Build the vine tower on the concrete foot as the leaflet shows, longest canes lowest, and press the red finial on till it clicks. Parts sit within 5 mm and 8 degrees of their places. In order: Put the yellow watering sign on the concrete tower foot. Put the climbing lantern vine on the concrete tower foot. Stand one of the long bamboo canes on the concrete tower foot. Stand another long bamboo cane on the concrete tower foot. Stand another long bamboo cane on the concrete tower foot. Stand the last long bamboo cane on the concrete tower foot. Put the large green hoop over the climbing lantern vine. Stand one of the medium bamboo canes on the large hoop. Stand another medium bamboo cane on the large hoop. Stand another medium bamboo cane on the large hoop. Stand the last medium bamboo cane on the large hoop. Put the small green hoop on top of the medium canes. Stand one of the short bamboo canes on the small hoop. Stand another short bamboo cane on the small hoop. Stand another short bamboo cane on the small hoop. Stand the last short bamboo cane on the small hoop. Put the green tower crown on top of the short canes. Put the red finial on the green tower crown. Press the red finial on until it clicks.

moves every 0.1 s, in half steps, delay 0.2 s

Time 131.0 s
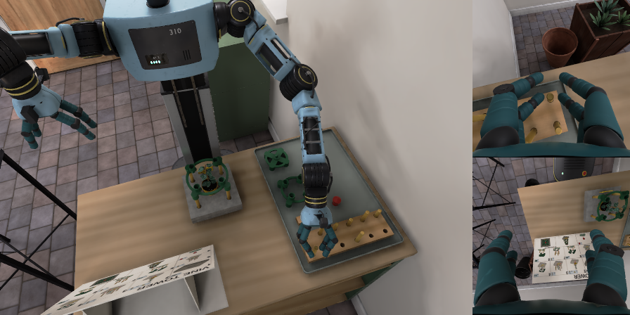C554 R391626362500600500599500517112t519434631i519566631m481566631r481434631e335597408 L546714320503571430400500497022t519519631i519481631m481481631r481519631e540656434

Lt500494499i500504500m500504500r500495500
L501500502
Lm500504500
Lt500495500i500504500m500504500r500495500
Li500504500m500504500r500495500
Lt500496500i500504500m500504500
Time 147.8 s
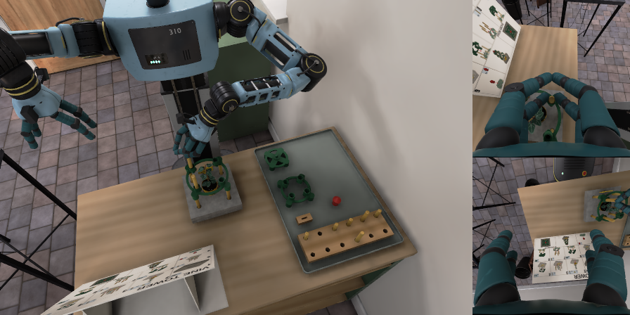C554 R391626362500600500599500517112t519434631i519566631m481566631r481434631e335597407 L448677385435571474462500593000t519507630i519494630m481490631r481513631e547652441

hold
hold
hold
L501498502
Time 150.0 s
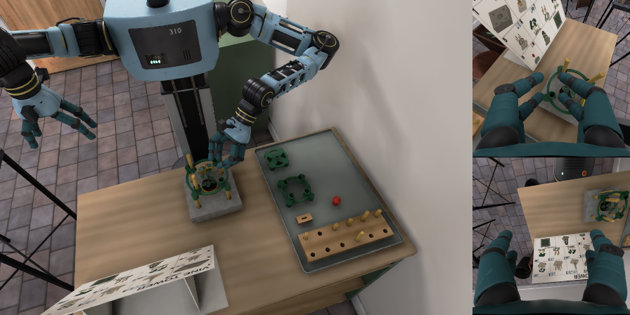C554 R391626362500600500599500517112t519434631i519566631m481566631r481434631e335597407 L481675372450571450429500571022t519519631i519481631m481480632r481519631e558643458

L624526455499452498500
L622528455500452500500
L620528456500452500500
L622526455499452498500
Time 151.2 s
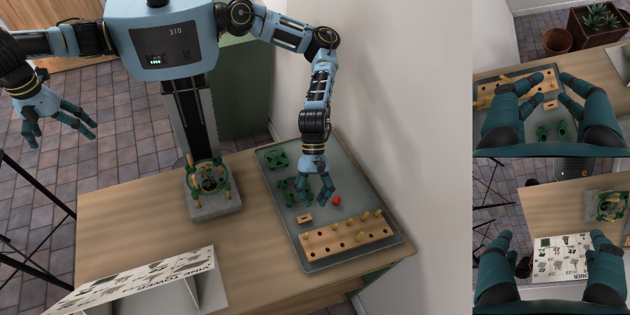C554 R391626362500600500599500517112t519434631i519566631m481566631r481434631e335597407 L547690346504571430400499494022t519519631i519481631m481480632r481519631e559643460

L618534454499452498500e465524429
L612542454499452498500e455524421
L599554460499456498500e447524415
L569566472499468498500
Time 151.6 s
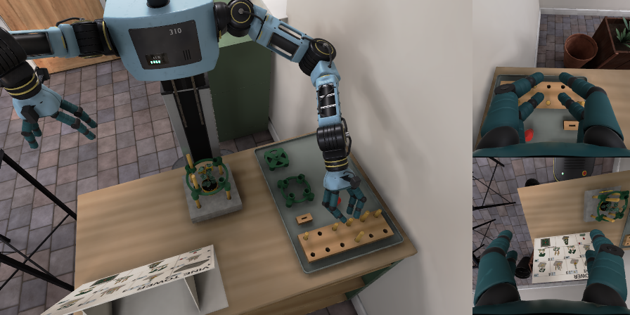C554 R391626362500600500599500517112t519434631i519566631m481566631r481434631e335597407 L569695338523571434406499466022t519519631i519481631m481480632r481519631e555647451

L535572486
L511568495499492496500
L500560500
L496540501
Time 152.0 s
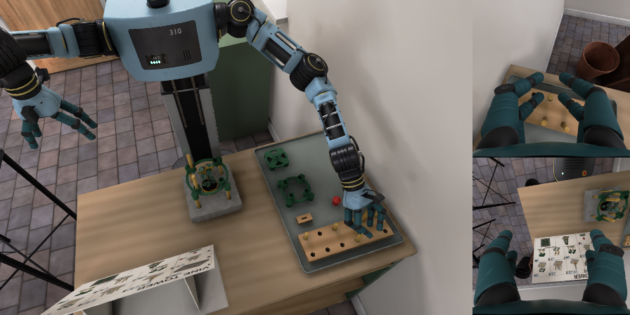C554 R391626362500600500599500517112t519434631i519566631m481566631r481434631e335597407 L584705332536571440415499448022t519519631i519481631m481480632r481519631e547651439

hold
hold
hold
hold
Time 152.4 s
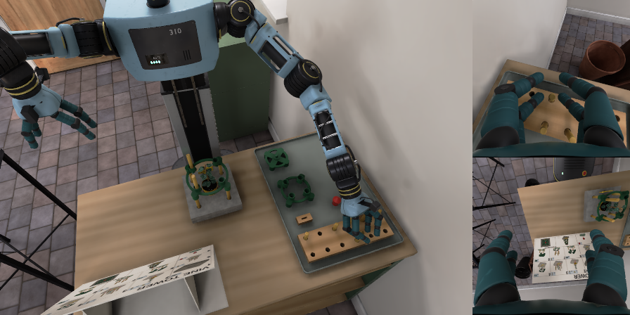C554 R391626362500600500599500517112t519434631i519566631m481566631r481434631e335597408 L584714332538571440415500447022t519519631i519481631m481480632r481519631e543654436

hold
hold
L494498502
hold
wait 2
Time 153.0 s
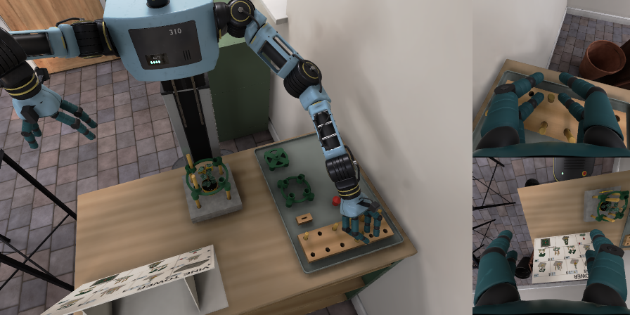C554 R391626362500600500599500517112t519434631i519566631m481566631r481434631e335597407 L584714332538571440415500447022t519519631i519481631m481480632r481519631e543654436

Lt500495500i500505500m500506500r500495500
L499500502
Lt500495500i500505500m500506500r500495500
Lt500495500i500505500m500506500r500495500
Lt500495500i500505500m500506500r500495500
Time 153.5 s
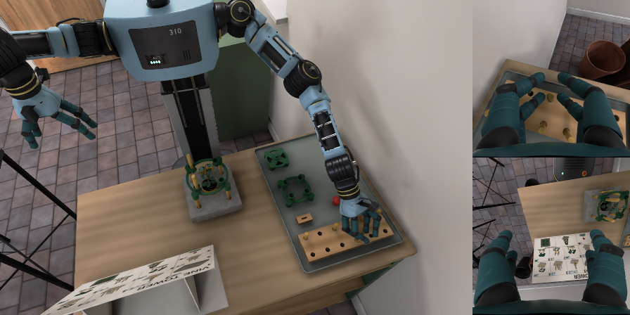C554 R391626362500600500599500517112t519434631i519566631m481566631r481434631e335597407 L584714332538571440415500447015t519515631i519484631m481484632r481516631e543654436

Lt500495500i500505500m500506500r500495500
Lt500494500i500505500m500501499r500500499
Lt500495500i500505500r500500499
Lt500499499i500502499m500505498r500496498
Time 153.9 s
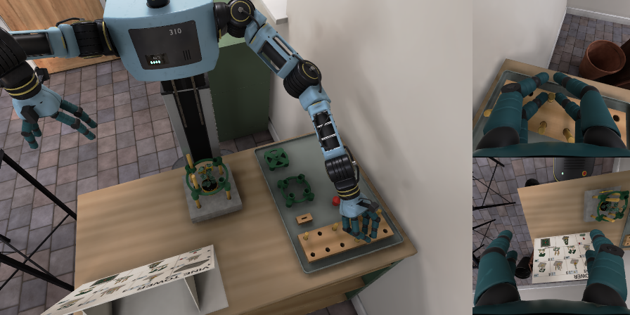C554 R391626362500600500599500517112t519434631i519566631m481566631r481434631e335597407 L584714332538571440415500447004t519510631i519490631m481488632r481513632e543654436

Lt500497498i500506497m500511496r500490497
L499494502t500494496i500510494m500515494r500485495
L499478502t500493496i500512494m500516493r500484494
L497458503t500499500i500503499m500508498r500493498
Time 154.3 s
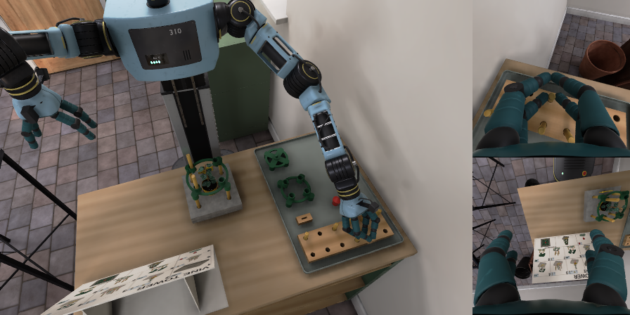C554 R391626362500600500599500517112t519434631i519566631m481566631r481434631e335597407 L584714332538571440415500447000t519507631i519493631m481489632r481513631e543654436

L495438504500504500500t500499500i500502499
L490422507500508500500
L471410514500520500500m500508497
L450406522500532500500r500492497e548464553
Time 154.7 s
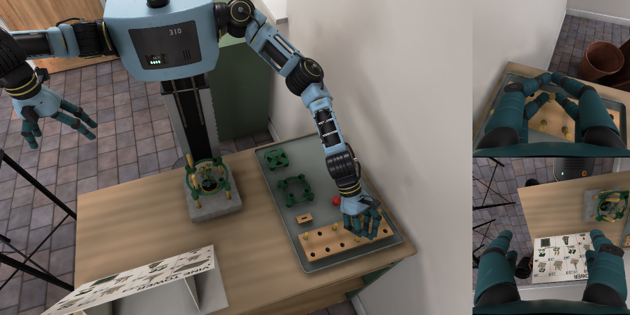C554 R391626362500600500599500517112t519434631i519566631m481566631r481434631e335597408 L583709332537571440415500447000t519507631i519494630m481489632r481513632e545653438

L426414531500542500500
L410426536501546502500
L399442541501548502500
L393452541501548502500
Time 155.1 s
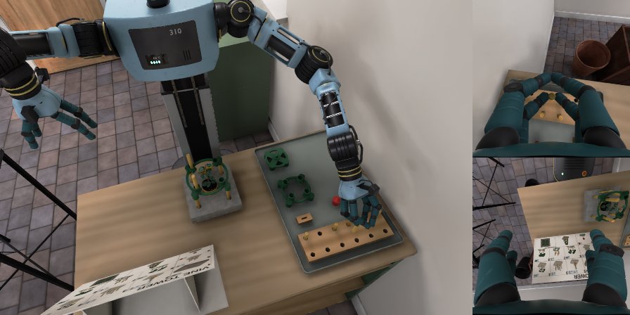C554 R391626362500600500599500517112t519434631i519566631m481566631r481434631e335597407 L576693334528570435408501461000t519506631i519493630m481489632r481513632e553648447

L390462544501548502500
L387468542501548502500
L388472544501548502500
L385476543501550502500
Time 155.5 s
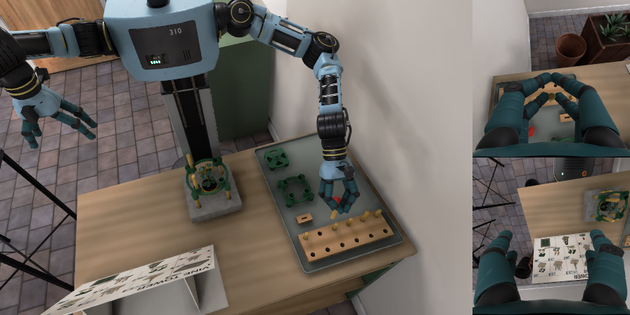C554 R391626362500600500599500517112t519434631i519566631m481566631r481434631e335597407 L558684341509570430401501487000t519506631i519493630m481489632r481513632e558643457

L386480545501550502500
L385482543501548502500
L385482543501548502500
L385482543501548502500e502490499
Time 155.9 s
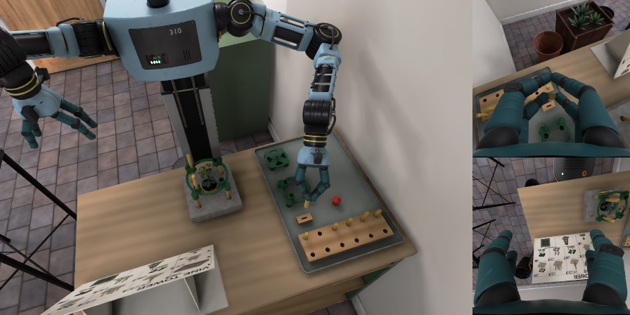C554 R391626362500600500599500517112t519434631i519566631m481566631r481434631e335597407 L538680348489571430401501516000t519506631i519493630m481489632r481513632e560640462

L383484543501548502500e501494496
L383482543501548502500e497504488
L383484543501548502500e496510485
L383482543501548502500
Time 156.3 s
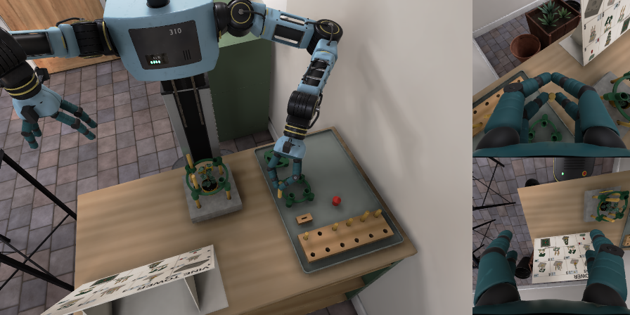C554 R391626362500600500599500517112t519434631i519566631m481566631r481434631e335597407 L519677356471571435409501542000t519506631i519493630m481489632r481513632e561638463

L385484543500548500500
L385482543500548500500
L385486543500548500500
L387490540501544502500
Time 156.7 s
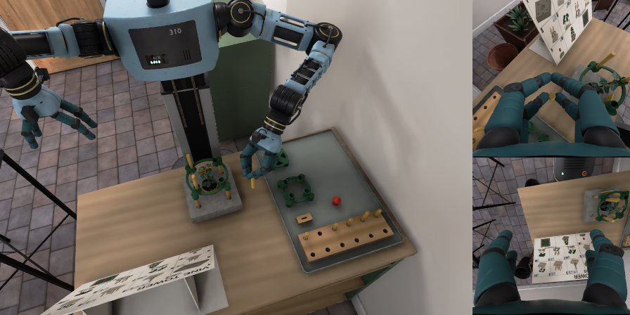C554 R391626362500600500599500517112t519434631i519566631m481566631r481434631e335597407 L498675363454571446424501565000t519506631i519493630m481489632r481513632e560640460

L407502532501534502500
L434512525501520502500
L467514516
L486508508
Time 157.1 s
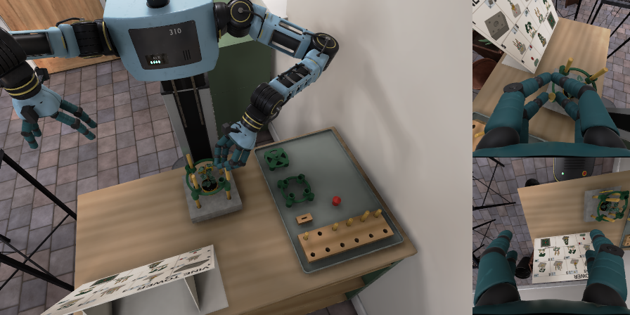C554 R391626362500600500599500517112t519434631i519566631m481566631r481434631e335597407 L479673370442571460444500583000t519506631i519493630m481489632r481513632e557644453

L497502505500502500500
hold
hold
hold
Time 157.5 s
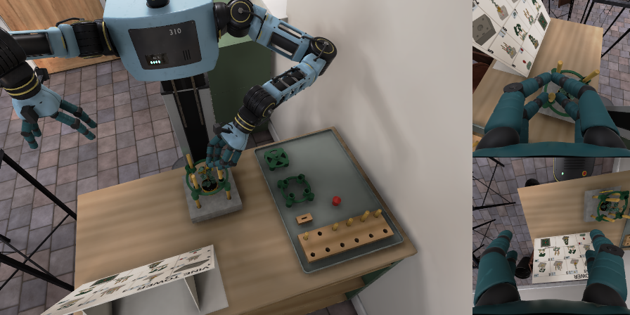C554 R391626362500600500599500517112t519434631i519566631m481566631r481434631e335597407 L475675372440571462447500585000t519506631i519493630m481489632r481513632e556646452

L504504499501500502500
L506510498502500501500
L506520498
L502524501
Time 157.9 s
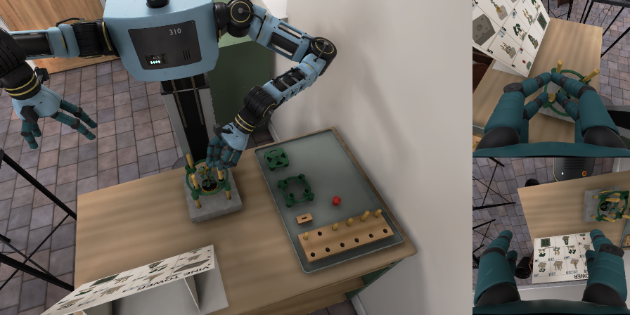C554 R391626362500600500599500517112t519434631i519566631m481566631r481434631e335597407 L475676372440571463447500585000t519506631i519493630m481489632r481513632e556646452

L501528502
L501528502
L501520502
hold
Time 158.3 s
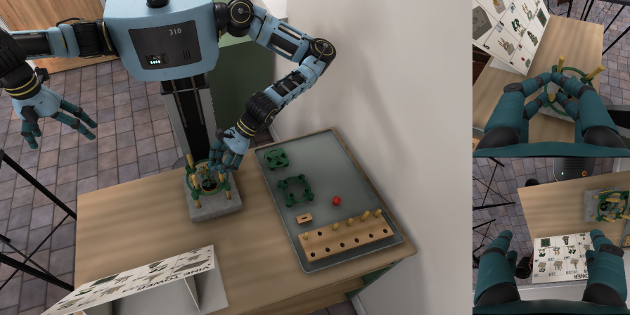C554 R391626362500600500599500517112t519434631i519566631m481566631r481434631e335597407 L476680371439571464447499585000t519506631i519493630m481489632r481513632e555647452

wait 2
L499498502
hold
Lt500500499i500502499m500506497r500493497
L501496502501500502500t500505500i500496500m500501498r500499498
Lt500510501i500490501m500494499r500504499
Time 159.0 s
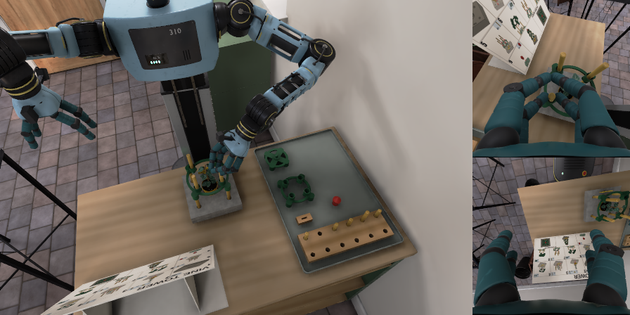C554 R391626362500600500599500517112t519434631i519566631m481566631r481434631e335597407 L476682371440571464447499585000t519506631i519493630m481489632r481513632e555648453

L501496502t500511501i500488501m500492499r500506500
Lm500492500r500506500
Lt500504500m500495500r500504500
L499488502m500498500
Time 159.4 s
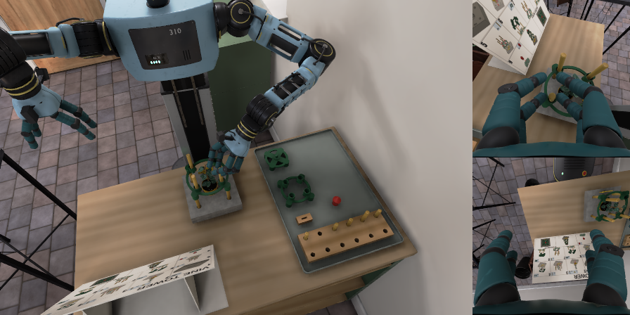C554 R391626362500600500599500517112t519434631i519566631m481566631r481434631e335597407 L476681371439570464447498585016t519516631i519484631m481484631r481517631e555648453

L499468502
L510452499500498500500
L530448496499496498500
L562462491499492498500
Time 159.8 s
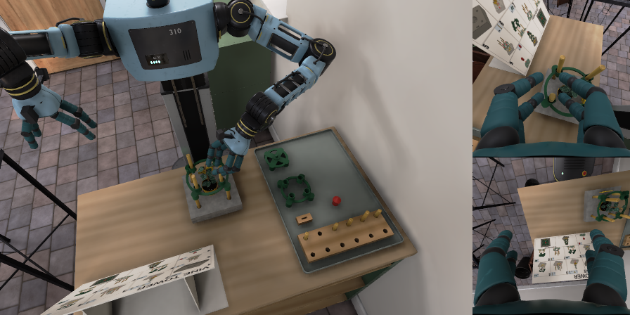C554 R391626362500600500599500517112t519434631i519566631m481566631r481434631e335597407 L476678371439570464447498585022t519519631i519481631m481481631r481520631e555647452

L597482483500486500500
L621504478500482500500
L631520478498476501500
L633528477498474501500
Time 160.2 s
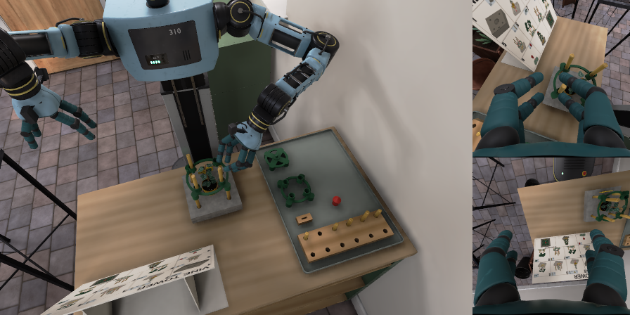C554 R391626362500600500599500517112t519434631i519566631m481566631r481434631e335597407 L487673369441571460443498582022t519519631i519481631m481481631r481520631e558643455

L633532477499470498500
L631532478499468498500
L631532478499466498500
L631532478499464498500
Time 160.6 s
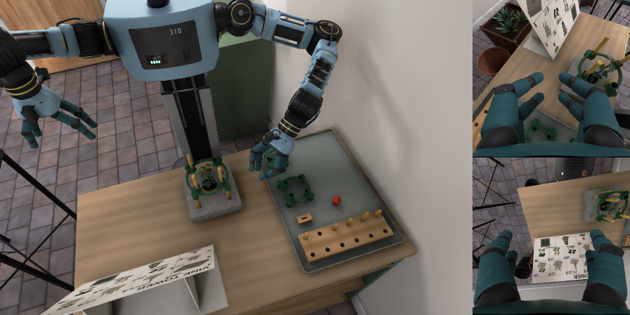C554 R391626362500600500599500517112t519434631i519566631m481566631r481434631e335597407 L511677364448570451430499572022t519519631i519481631m481481631r481520631e561639464

L631532478499462498500e503488512
L631532478499458498500
L631532478499456498500
L629532478499454498500
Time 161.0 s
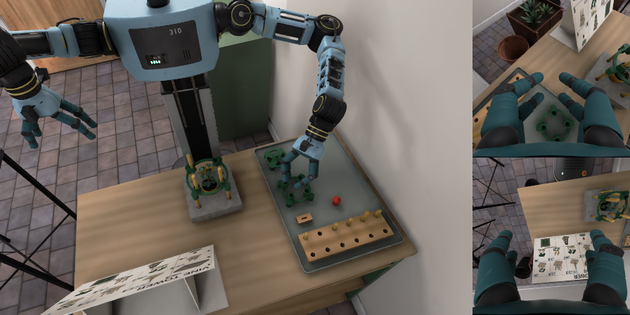C554 R391626362500600500599500517112t519434631i519566631m481566631r481434631e335597407 L534683360460570441417499556022t519519631i519481631m481481631r481520631e562637468

L626532477499452498500r500499500
L623530478499450498500
L616530478499450498500
L612530479499450498500
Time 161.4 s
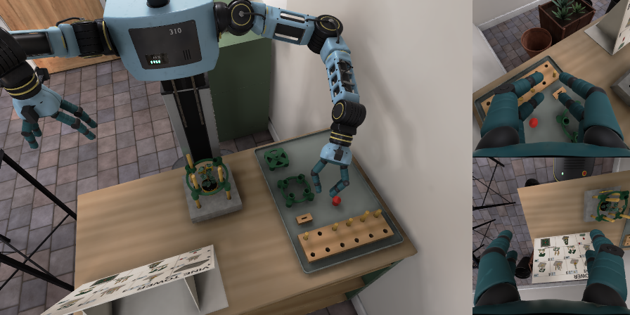C554 R391626362500600500599500517112t519434631i519566631m481566631r481434631e335597407 L557689355477570433405499531022t519519631i519481631m481481631r481519631e562637468

L607532480501450498500
L600538480501450498500
L593546482501452498500
L575558485499460496500
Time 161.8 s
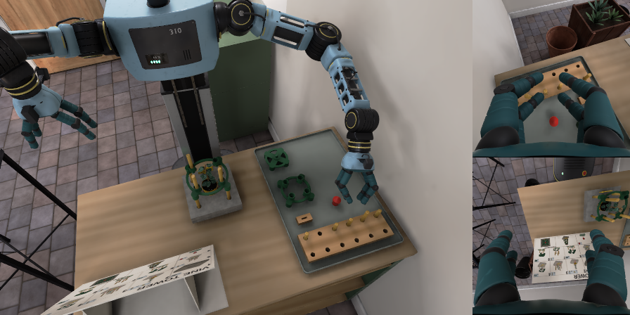C554 R391626362500600500599500517112t519434631i519566631m481566631r481434631e335597407 L577695351497571430400499503022t519519631i519481631m481481631r481519631e560641464

L549568490499472496500
L524572495499484498500
L506568498
L498552501
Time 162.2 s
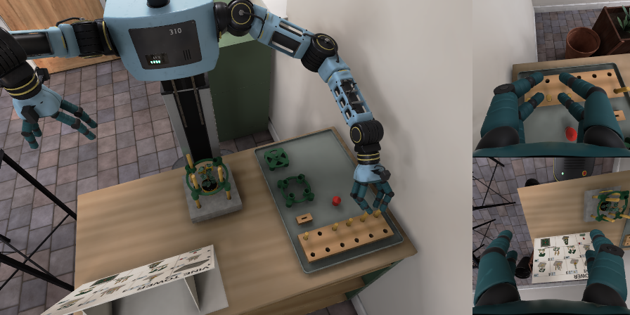C554 R391626362500600500599500517112t519434631i519566631m481566631r481434631e335597407 L591705349513571431402500481022t519519631i519481631m481481631r481519631e557646457

hold
L496510501
hold
hold
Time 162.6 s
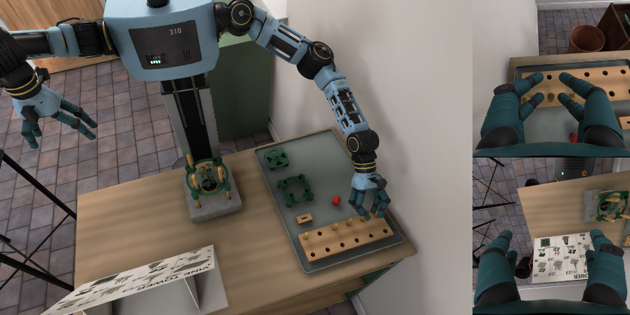C554 R391626362500600500599500517112t519434631i519566631m481566631r481434631e335597407 L591714348514571431402500480022t519519631i519481631m481481631r481519631e554651454

hold
L498498499t500495500i500505500m500505500r500495500
L498500499
L498500499t500495500i500505500m500505500r500495500
Lt500495500i500505500m500505500r500495500
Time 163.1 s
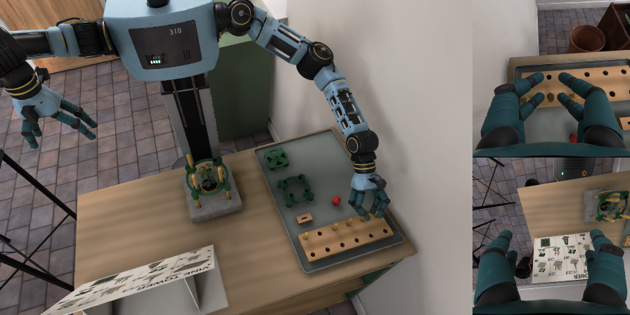C554 R391626362500600500599500517112t519434631i519566631m481566631r481434631e335597407 L591714348514571431402500480018t519517631i519483631m481482631r481517631e554651453

Lt500495500i500505500m500505500r500495500
Lt500495500i500505500m500505500r500495500
Lt500494500i500505500m500500499r500500499
Lt500494500i500505500r500500499
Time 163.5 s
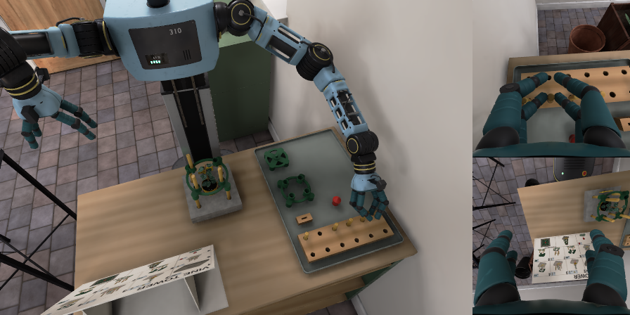C554 R391626362500600500599500517112t519434631i519566631m481566631r481434631e335597407 L591714348514571431402500480006t519511631i519488631m481487632r481512631e554651453

Li500505500m500500499
Lt500498498i500503498m500506498r500494498
L497494503t500498498i500504497m500508498r500493498
L497478503e507486504
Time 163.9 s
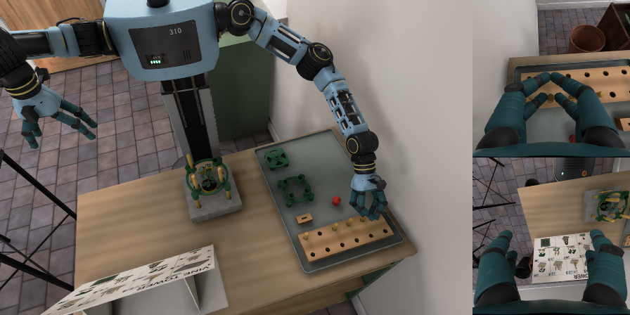C554 R391626362500600500599500517112t519434631i519566631m481566631r481434631e335597407 L591714348514571431402500479000t519506632i519492632m481486631r481513631e554651453

L497458503i500504498e513476509
L493440504500502500500
L483432507500508500500
L463434515500520500500
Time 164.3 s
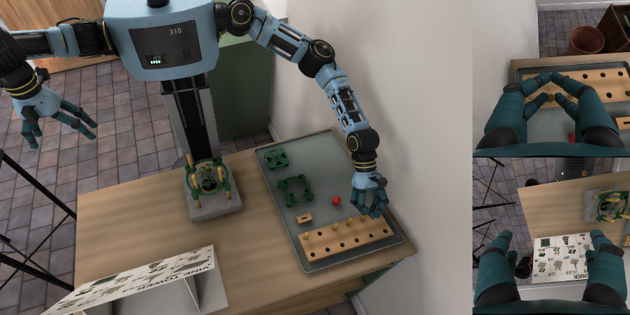C554 R391626362500600500599500517112t519434631i519566631m481566631r481434631e335597407 L591710348514571431402500479000t519506631i519493630m481488631r481512631e555649454

L442440523500534500500
L425452529500544500500
L416460534500548500500
L410468534500548500500
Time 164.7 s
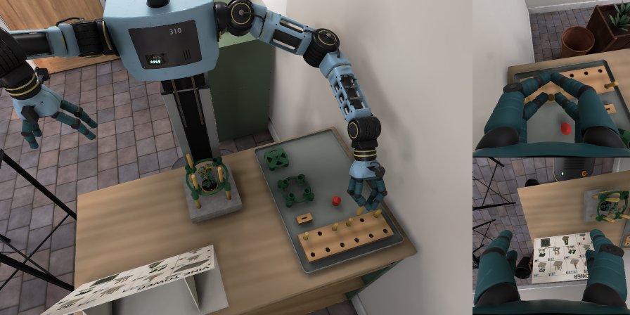C554 R391626362500600500599500517112t519434631i519566631m481566631r481434631e335597407 L584699350506571430400500492000t519506631i519493630m481488631r481512631e559644460

L406472535501548502500
L402476536501550502500
L398474537499550502500
L394474538499550502500
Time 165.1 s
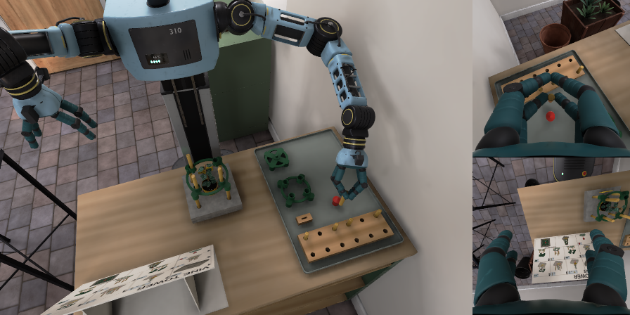C554 R391626362500600500599500517112t519434631i519566631m481566631r481434631e335597407 L568694356487571431402501519000t519506631i519493630m481488631r481512631e561639467

L392474539501550502500
L387474540501550502500
L383474543501548502500
L380470544501548502500
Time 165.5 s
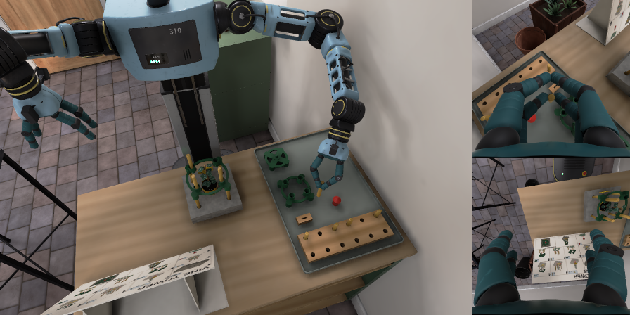C554 R391626362500600500599500517112t519434631i519566631m481566631r481434631e335597407 L550690362468571437411501546000t519506631i519493630m481488631r481512631e562635472

L376470545500548500500
L373470544501546502500
L371470545501544502500
L374470546501542502500
